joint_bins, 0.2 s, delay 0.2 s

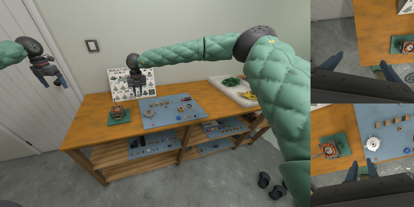R joints 108 11 -105 96 -74 76 -118, 717 169 1075, 0 0 -100, 32 -95 0, 27. L joints 130 82 -121 102 97 -97 19, 657 651 1148, 0 0 -100, 0 -100 0, 110. Torso joints 690. Camera 149 14 1461, 78 5 -63, 7 -100 0

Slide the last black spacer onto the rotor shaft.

127 145 123 138 123 125 121 62 128 128 128 128 128 128 128 255 129
